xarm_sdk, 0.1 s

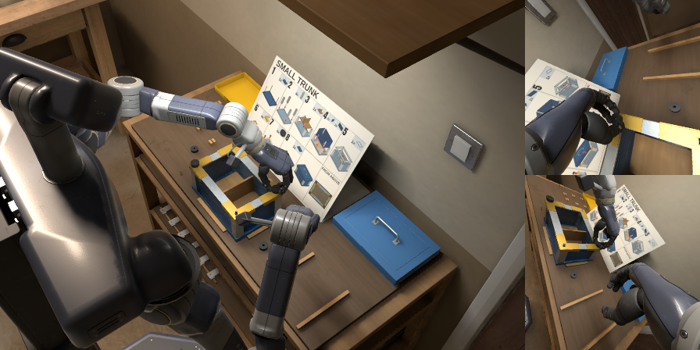R 412 -148 218, 0 0 -100, 77 63 0, 34, tips 15 22 124, 23 71 126, 7 72 125, -10 40 66, -21 39 59. L 518 54 137, 0 0 -100, -65 76 0, 12, tips 25 -35 123, 26 -67 126, 4 -57 125, -10 -43 56, -22 -42 51. Base. Camera -33 -646 1222, 38 53 -76, 81 -59 0
right.set_servo_cartesian([412.3, -148.4, 217.8, 179.8, -0.1, 129.4])
right.set_gripper_position(300)
right.move_thumb(14.9, 22.4, 124.1)
right.move_index(23.5, 70.8, 125.7)
right.move_middle(6.8, 71.6, 125.4)
right.move_ring(-9.9, 40.2, 65.8)
right.move_little(-21.1, 39.3, 59.3)
left.set_servo_cartesian([518.0, 54.2, 137.4, -180.0, 0.0, -139.6])
left.set_gripper_position(105)
left.move_thumb(24.6, -35.2, 123.3)
left.move_index(25.7, -66.8, 126.0)
left.move_middle(4.4, -57.3, 124.9)
left.move_ring(-10.2, -42.6, 55.6)
left.move_little(-21.9, -42.0, 50.9)
base.move(0.0, 0.0, 0.0)

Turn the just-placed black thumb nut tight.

right.set_servo_cartesian([412.0, -148.1, 218.0, 179.8, 0.0, 129.4])
right.set_gripper_position(303)
right.move_thumb(15.0, 22.0, 124.9)
right.move_ring(-10.0, 40.2, 65.3)
right.move_little(-21.7, 39.3, 58.6)
left.set_servo_cartesian([518.2, 55.9, 138.1, -180.3, 0.1, -139.9])
left.set_gripper_position(142)
left.move_thumb(22.6, -32.2, 123.3)
left.move_index(25.7, -68.8, 126.0)
left.move_middle(3.4, -60.3, 124.9)
left.move_ring(-10.4, -42.2, 56.0)
left.move_little(-21.5, -42.0, 50.9)
base.move(0.0, 0.1, 0.0)
